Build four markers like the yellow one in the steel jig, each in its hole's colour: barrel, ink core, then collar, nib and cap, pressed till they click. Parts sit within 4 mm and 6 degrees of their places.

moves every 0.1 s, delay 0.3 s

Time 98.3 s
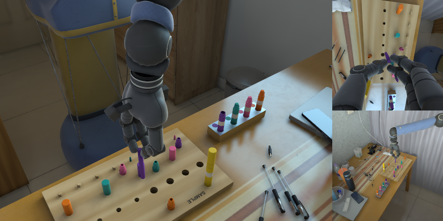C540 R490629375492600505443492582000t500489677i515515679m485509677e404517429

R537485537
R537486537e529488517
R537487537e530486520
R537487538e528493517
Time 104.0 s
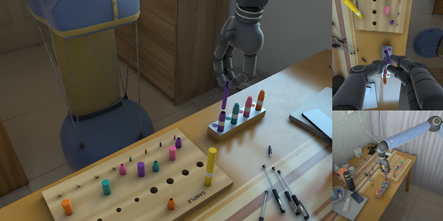C540 R544621427493600506443491582000t500489677i515513679m485509677e444508452

R500504501
R500503502
hold
hold
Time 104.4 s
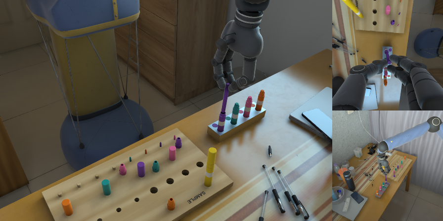C540 R544623427493600506443491582000t500489677i515513679m485509677e444509451

hold
R501502501
R501507501499500501500
R500513502
R501518503
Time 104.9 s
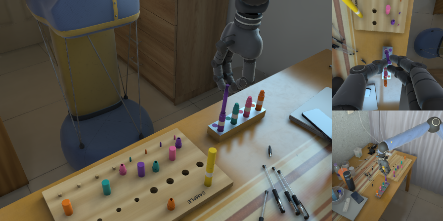C540 R544624427493600506443491582000t500489677i515513679m485509677e444510451

R500524502498500500500
R500529503
R501528503499500501500
R501524502
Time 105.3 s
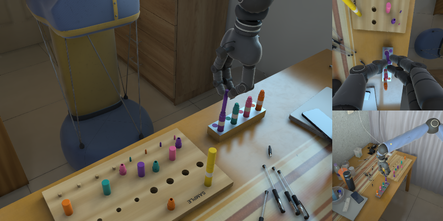C540 R544630427492600505443491582000t500489677i515513679m485509677e446513450

R500518501499500500500
R499511501i500497499e503507499
R499505502t500501500i500499500
R500502502t500499500i500501500m500501500
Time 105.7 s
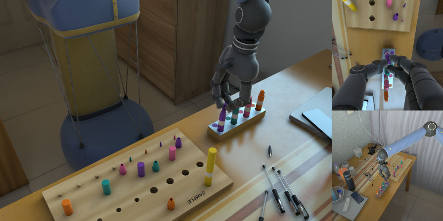C540 R544642427491600504443492582000t500489677i515513679m485509677e448520448

R501501501t500498500i500502500m500503500
Rt500496500i500503500m500504500
Rt500495500i500504500m500505500
Rt500491499i500507499m500507500
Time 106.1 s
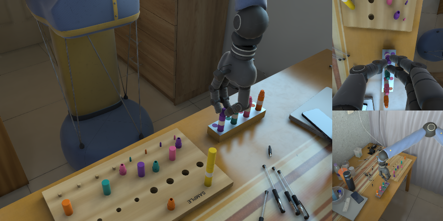C540 R544645427491600503443493582001t500489677i515514679m485509677e448521448

Rt500494499i500505499
Rt500497500i500501500m500504501
Ri500498500
Rt500501500
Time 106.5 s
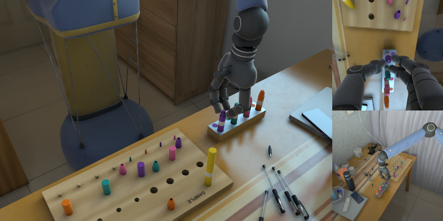C540 R544646427491600503443493582012t500482677i515519678m485515677e448521448

hold
hold
R500495502t500499500i500501500m500501500
R500490501
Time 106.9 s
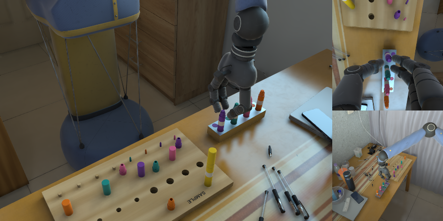C540 R544646427491600503443493582017t500480677i515519678m485519678e448521448

R499479500
R497470497
R491465487
R485467475
R479475464
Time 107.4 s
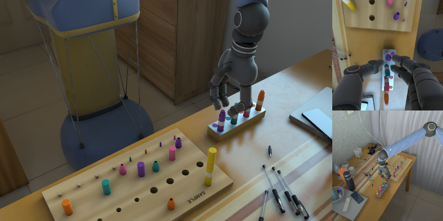C540 R544642427491600503443493582018t500479677i515520678m485519678e447519448

R475484458500500499500
R473491455
R473494454500500499500
R473497455e491505492
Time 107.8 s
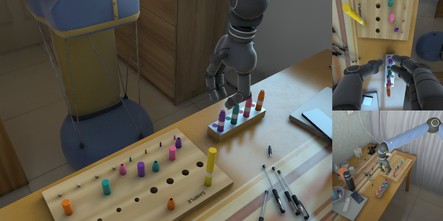C540 R538629417492600503443493582019t500479677i515520678m485519678e442512448

R473500455500500499500e492506492
R473503455e492513489
R472507455e492524484
R473513456500500499500e495527484
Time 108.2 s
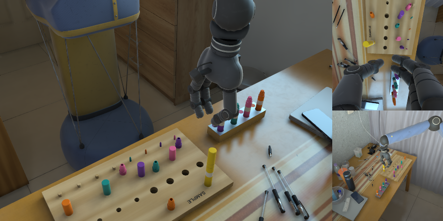C540 R526627397493600504443493582019t500479677i515520678m485519678e434512443

R474518457e496528486
R477525463e501529488
R481531469e503535488
R487535478499500500500e501540487
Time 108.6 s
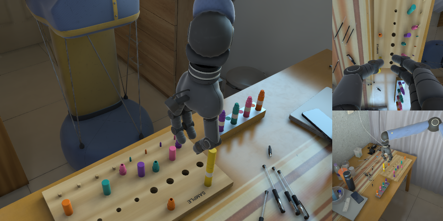C540 R515630376495600505443493582019t500479677i515520678m485519678e429518437

R492535487
R496528495
R499519500
R500510502
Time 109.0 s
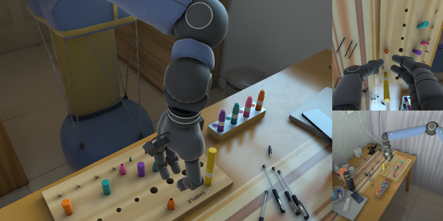C540 R507643362496600505443493582019t500479677i515520678m485519678e428531432

R500503501
R500500501
R500500502
R500500502
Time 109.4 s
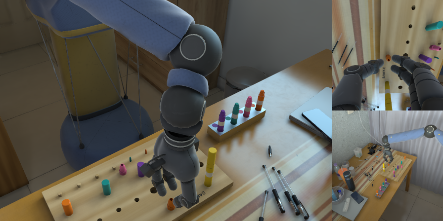C540 R505653360495600505443493582019t500479677i515520678m485519678e428537430

hold
hold
hold
hold
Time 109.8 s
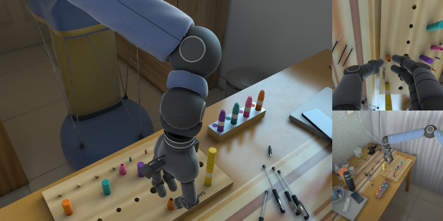C540 R505654360496600504443494582019t500479677i515520678m485519678e428538430

R500503502
R500508502
R500512502e502519497
R500513502e501522496
R499512502
R499508502t500505500i500496500m500495500
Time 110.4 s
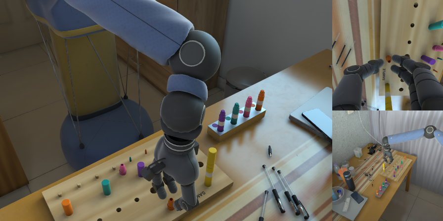C540 R505656360496600504443494582019t500479677i515520678m485519678e428539429

R500504502i500495500m500494500
Rt500505500i500495500m500494500
Rt500505500i500495500m500494500
Rt500505500i500495500m500494500
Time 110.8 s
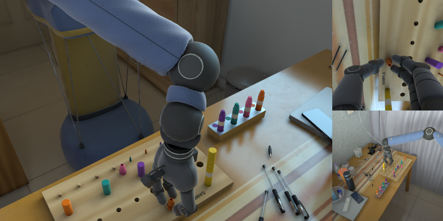C540 R505661361496600505443494582014t500481677i515518678m485517678e427544428

Rt500505500i500495500m500494500
Rt500500499i500494500
Rt500502499i500499499m500498499
R500495502t500505498i500497498m500497498
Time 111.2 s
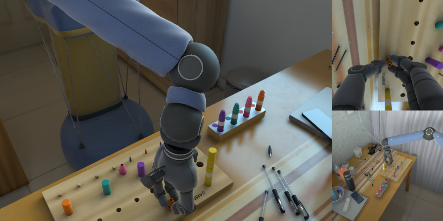C540 R505662360496600505443494582003t500487677i515513678m485511679e427544428

R500490502t500508497i500497498m500497498
R501477503
R503466505t500506498i500495498m500497499
R507456510
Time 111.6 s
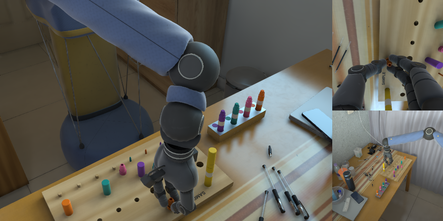C540 R505661361496600504443494582000t500487677i515512678m485508678e427544428

R511451516500500500500
R517452523
R522458529
R527466535
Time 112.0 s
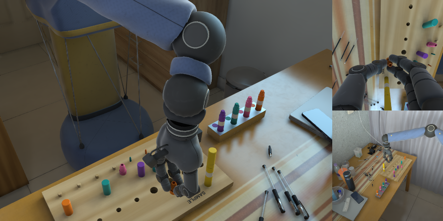C540 R507646363496600504443494582000t500488677i515512678m485508678e426536430

R529473539
R532479542e521485517
R533484542e522484519
R534488544e523491517
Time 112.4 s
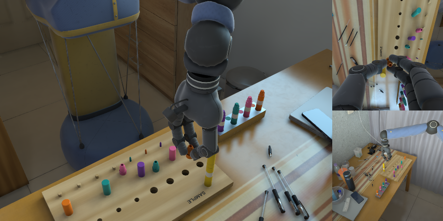C540 R517629376496600504443495582000t500488677i515512678m485508678e429525435

R533492545e522498514
R533496544e523502513
R534498544e524504514
R535500545e526504516
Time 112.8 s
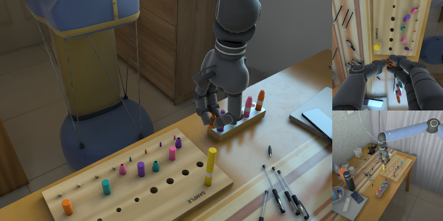C540 R532623394496600504443494582000t500488677i515512678m485508678e436518441

R535500546e528498521
R534501545e528498522
R534502544
R534504544
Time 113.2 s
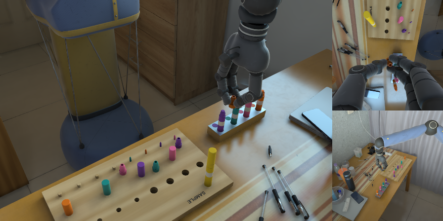C540 R546623413496600504443494582000t500488677i515512678m485508678e445517448

R534506544
R534509543
R532511542
R527516537
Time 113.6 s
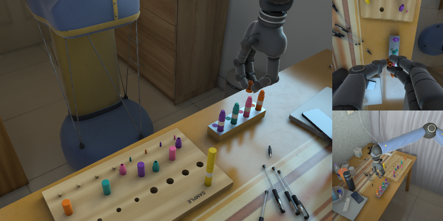C540 R561625431495600504443494582000t500489677i515512678m485508678e457516457

R522518529
R513519518
R506516509
R501510503
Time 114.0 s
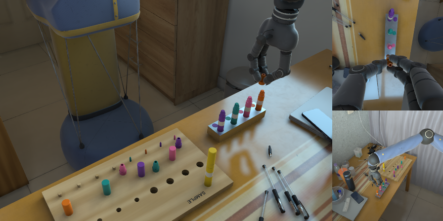C540 R574631448495600504443494582000t500489677i515512678m485508678e468522465

R500505501
R499501500
hold
R499499501
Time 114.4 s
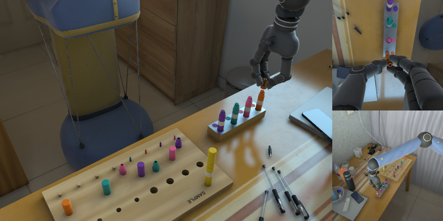C540 R577638451495600504443494582000t500489677i515512678m485508678e472527466

hold
hold
hold
hold
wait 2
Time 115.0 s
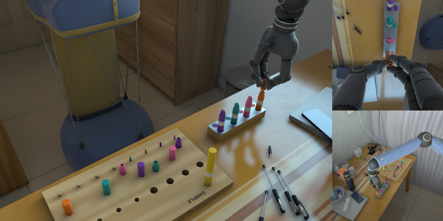C540 R576638451496600504443494582000t500489677i515512678m485508678e472527466

hold
hold
hold
R499499500t500504498i500494497m500498499
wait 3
R500501502
R500503502
R500505501
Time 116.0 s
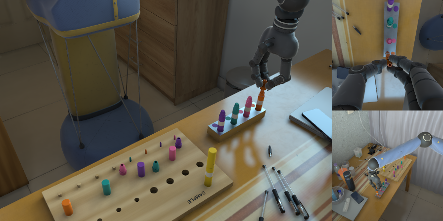C540 R576638451496600504443494582000t500488676i515512678m485508678e472527466

R500505501
R500506501
R499506501
R499506501
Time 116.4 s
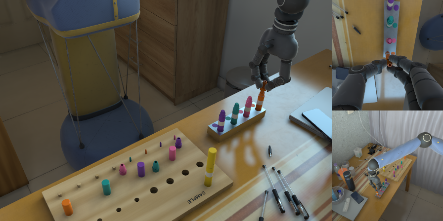C540 R577640451496600504443494582000t500488676i515512678m485508678e472528465

R499506501
R500507502
R500507502
R500507501
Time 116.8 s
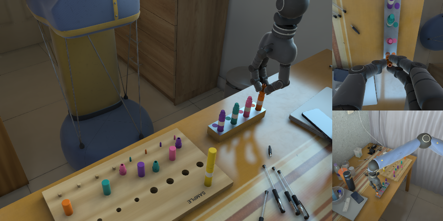C540 R577643451496600504443494582000t500488676i515512678m485508678e472530465

R499509501
R499510501
R500510501t500506498i500497500m500497500e502505501
R500511501499500500500
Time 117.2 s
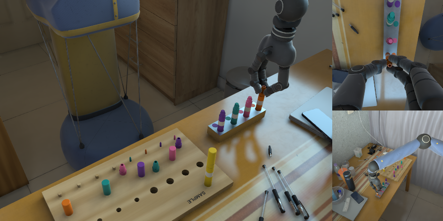C540 R577645451496600505443494582000t500488676i515511677m485507677e473532465

hold
hold
hold
R499507501
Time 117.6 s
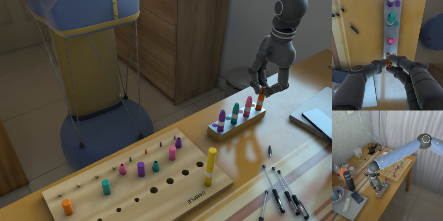C540 R577645451496600504443494582000t500487676i515511677m485507677e473531465

R499504501t500504499i500497500m500498500
R499502501t500501500i500499500m500499500
R499500502t500499500i500501500m500501500
R499499502t500498500i500502500m500502500
Rt500497500i500503500m500504500
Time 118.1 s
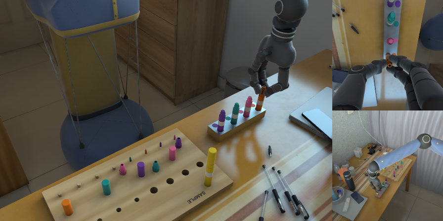C540 R577645451496600504443494582000t500488676i515511677m485507677e473531465

Rt500495500i500504500m500505500
Rt500488500i500514500m500518501
Ri500516500m500520501
R500499501i500516501m500519501
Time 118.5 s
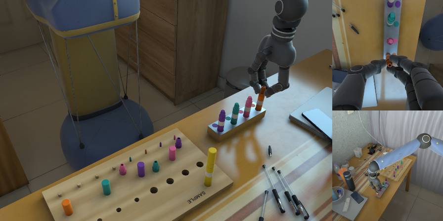C540 R577645451496600504443494582003t500485677i515513677m485508677e472530465

Ri500504501m500506501
Ri500497501m500499501
Rm500496500
R499495501
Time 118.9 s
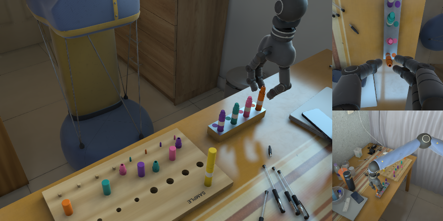C540 R576645451496600504443494582032t500474677i515529677m485528678e472530465

R499490501t500505500i500496500m500496500
R500481501i500494500m500495500
R498474500i500494500m500495500
R488474494i500499500m500499500
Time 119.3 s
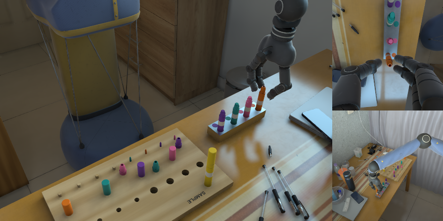C540 R576644451496600504443494582031t500473677i515526678m485527678e472530465

R475480486500501500500t500505499i500497499m500497499
R463488478500504500500t500501500i500499500m500498500
R456494474501506500500t500502499i500497499
R454498473501507500500t500498500i500499500
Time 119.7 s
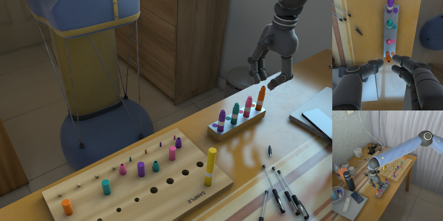C540 R575635450496600504443495582021t500478677i515521678m485522678e469524465

R453500473500509501500
R453502473500510501500e461499473
R454503473500511500500e459501473
R454504473500513500500e458504474
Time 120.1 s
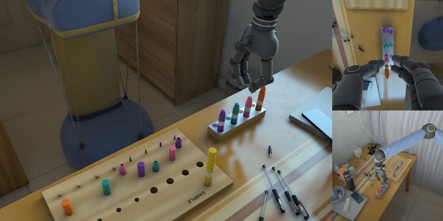C540 R557632439497600504449495586017t500480676i515519678m485520678e452520451

R453505472501514501500
R454505473501514501500
R454505473500514500500
R454506473500514500500
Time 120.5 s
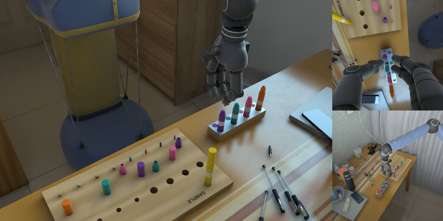C540 R537634426498600504465495593018t500479676i515519678m485520678e432519439

R454507473500514501500e461506485
R455507473500514501500
R455506473500513501500
R454509473500512500500
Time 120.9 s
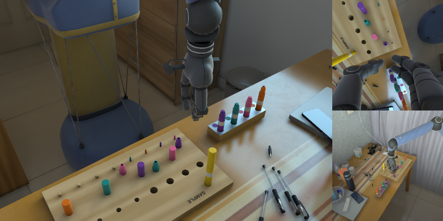C540 R517637414499600505485495599018t500479676i515519678m485520678e412522429

R454510473500511500500
R454511474500509501500e464510492
R457511474499507501500e468508494
R463513478499505500500e473509495
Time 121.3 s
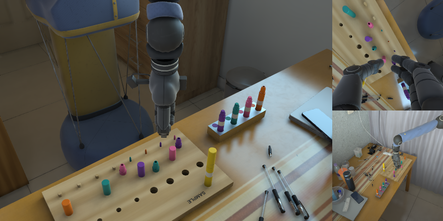C540 R497640402500600506505494600018t500479676i515519678m485520678e394525424

R468515482500503500500
R478516488
R489514494
R496509498499501501500
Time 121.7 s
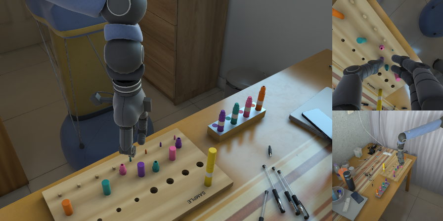C540 R479646390500600506516494599018t500479676i515519678m485520678e379528421

R499504501
R501501502500500500500
R500501502
R500500501
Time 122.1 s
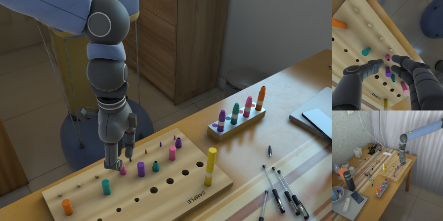C540 R472653386500600506518494598018t500479676i515519678m485520678e375532420

hold
hold
hold
hold
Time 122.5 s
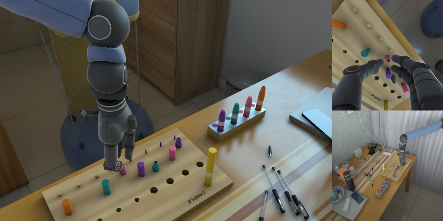C540 R472654386500600506518494598018t500479676i515519678m485520678e374533419

hold
hold
R501498501
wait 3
R500503502
R501508502
R501512502
R500513501
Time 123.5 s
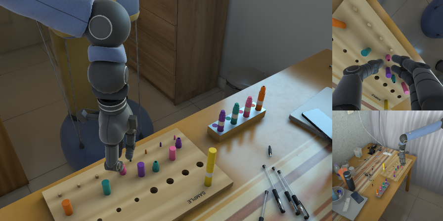C540 R473653386500600506518494598018t500479676i515519678m485520678e375533419

R500512501
R500509501t500503500i500496500m500496500
R500504501t500504500i500495500m500495500
Rt500504500i500495500m500495500
